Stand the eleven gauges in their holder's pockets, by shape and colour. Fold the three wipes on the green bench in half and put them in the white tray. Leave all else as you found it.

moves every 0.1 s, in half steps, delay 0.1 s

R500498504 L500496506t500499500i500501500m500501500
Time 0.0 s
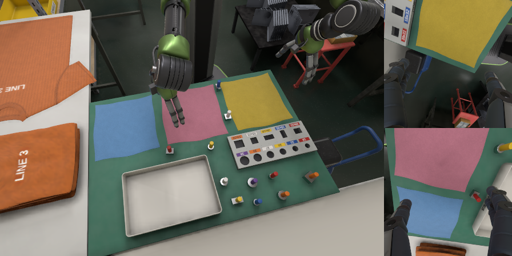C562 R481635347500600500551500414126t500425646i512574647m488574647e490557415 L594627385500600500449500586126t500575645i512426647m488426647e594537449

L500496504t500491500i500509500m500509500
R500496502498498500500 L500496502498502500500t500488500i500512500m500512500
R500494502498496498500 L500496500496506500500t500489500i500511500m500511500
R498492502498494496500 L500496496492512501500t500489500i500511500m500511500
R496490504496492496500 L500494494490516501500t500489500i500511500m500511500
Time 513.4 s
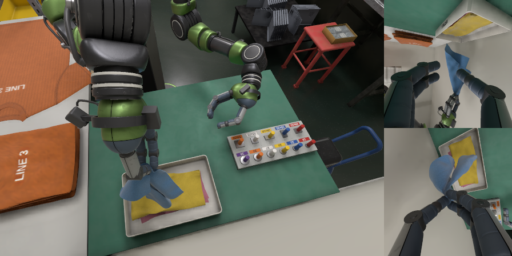C562 R479579279507596473504527596000t500494646i512506648m488505648e430579365 L520627329424531443560500420029t500523646i512478646m488478646e495622440

R486480573
R486492577
R484500579500500500500
R482502579
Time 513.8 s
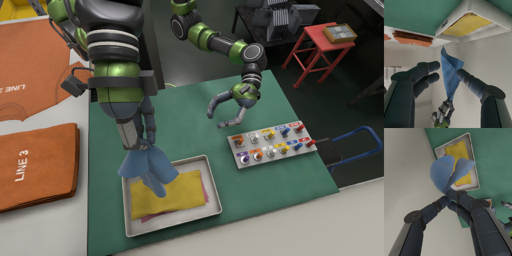C562 R478575290506596473503527596000t500494646i512506648m488505648e430583369 L520627329424531443560500420029t500523646i512478646m488478646e495622440

R484504577
R484504573
R485504569
R485504563
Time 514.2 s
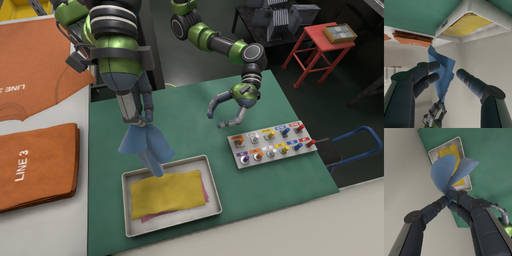C562 R476576303506596473503527596000t500494646i512506648m488505648e430591377 L520627329424531443560500420029t500523646i512478646m488478646e495622440

R487502557
R490502547
R491502539
R492502529
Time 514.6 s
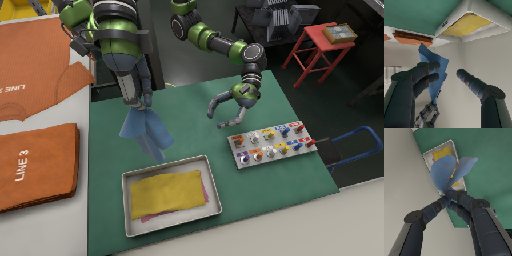C562 R474576311506596473503527596000t500494646i512506648m488505648e429594381 L520627329424531443560500420029t500523646i512478646m488478646e495622440

R494500522
hold
hold
R496498504
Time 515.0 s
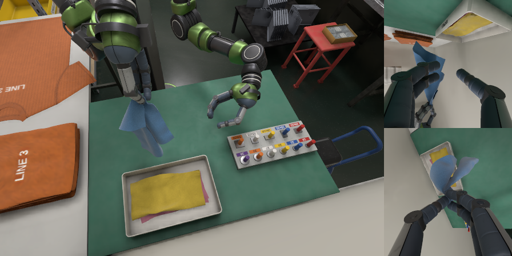C562 R474577314506596473503527596000t500494646i512506648m488505648e429595382 L520627329424531443560500420029t500523646i512478646m488478646e495622440

hold
hold
hold
hold
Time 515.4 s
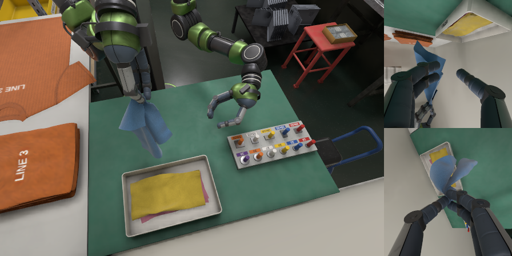C562 R474577315506596473503527596000t500494646i512506648m488505648e429595382 L520627329424531443560500420029t500523646i512478646m488478646e495622440

hold
hold
hold
hold
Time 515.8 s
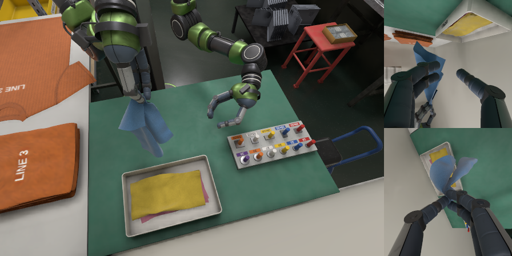C562 R473577315506596473503527596000t500494646i512506648m488505648e429595382 L520627329424531443560500420029t500523646i512478646m488478646e495622440

hold
hold
hold
hold
hold
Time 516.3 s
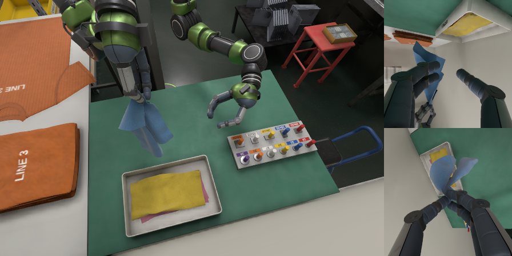C562 R473577315506596473503527596000t500494646i512506648m488505648e429595382 L520627329424531443560500420029t500523646i512478646m488478646e495622440

hold
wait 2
L492494499
L486490497498498502500
L473482492496498506500
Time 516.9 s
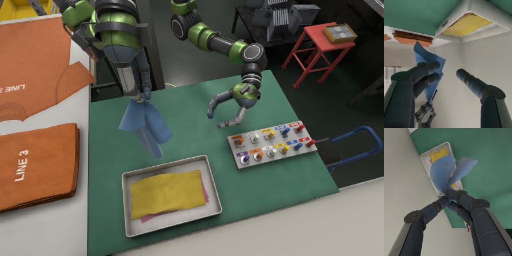C562 R474577315506596473503527596000t500494646i512506648m488505648e429595382 L519626329424531443560500420029t500523646i512478646m488478646e495622440

L461474485493496508500
L449466480493496509500
L442460477491496509500
L438458477491496511500
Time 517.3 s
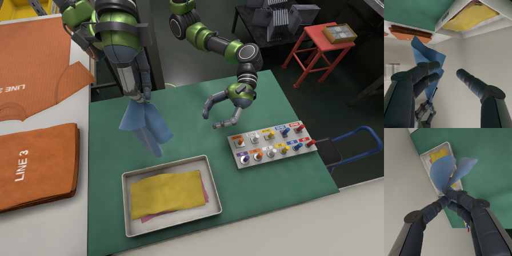C562 R474577315506596473503527596000t500494646i512506648m488505648e429595382 L515623327424527441561499421029t500523646i512478646m488478646e493622441

L436456475491496511500
L436458473491494513500
L434460471489494513500
L432466469489494513500
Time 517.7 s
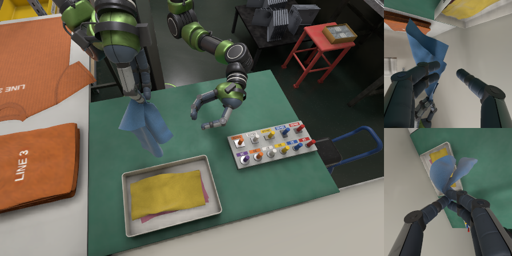C562 R473577315506596473503527596000t500494646i512506648m488505648e429595382 L504616322424519438564500423029t500523646i512478646m488478646e490623443

L430470466491496511500
L431478462493496508500
L433484459496498504500
L437490457
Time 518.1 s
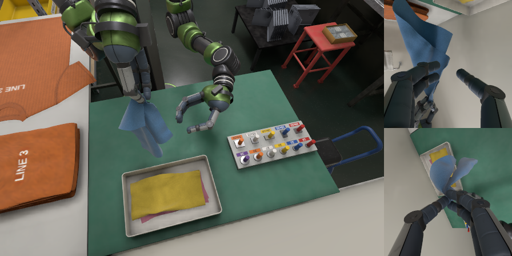C562 R473577315506596473503527596000t500494646i512506648m488505648e429595382 L494612316425511435565500424029t500523646i512478646m488478646e489623443

L443496459
L454500468
L468500477
L481500488
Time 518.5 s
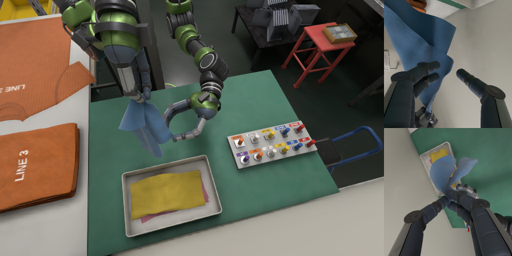C562 R473577314506596473503527596000t500494646i512506648m488505648e429595382 L486611310425511435565500424029t500523646i512478646m488478646e489622440

L490498495
hold
hold
hold
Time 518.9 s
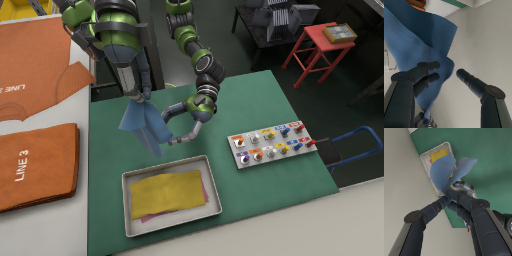C562 R473577314506596473503527596000t500494646i512506648m488505648e429595382 L484611309425511435566500424029t500523646i512478646m488478646e489622439

hold
Lt500496500i500503500m500503500
Lt500495500i500504500m500504500
Lt500495500i500504500m500504500
Lt500495500i500504500m500504500
Lt500495500i500504500m500504500
Lt500495500i500504500m500504500
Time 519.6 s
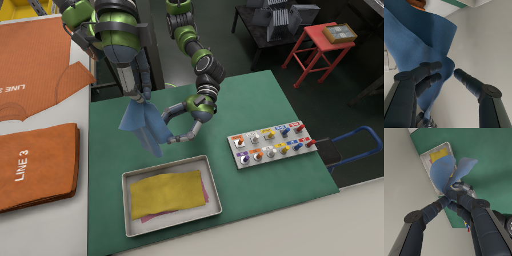C562 R473577314506596473503527596000t500494646i512506648m488505648e429595382 L484611309425511435566500424018t500517646i512483646m488483646e489622439

Lt500495500i500504500m500504500
Lt500495500i500504500m500504500
Lt500495500i500504500m500504500
Lt500495500i500504500m500504500
